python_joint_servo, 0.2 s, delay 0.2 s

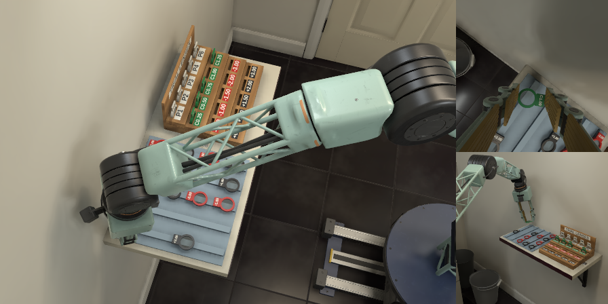R joints -24 64 51 -13 58 1, 1051 389 58, 19 -12 -97, 48 -86 20, 51. Torso joints 170. Base. Camera 784 750 1146, 7 -48 -87, -97 -24 6
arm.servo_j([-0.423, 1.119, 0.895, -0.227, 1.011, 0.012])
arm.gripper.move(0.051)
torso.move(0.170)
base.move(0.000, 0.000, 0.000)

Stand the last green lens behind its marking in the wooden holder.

arm.servo_j([-0.374, 1.062, 0.988, -0.073, 0.994, -0.409])
arm.gripper.move(0.042)
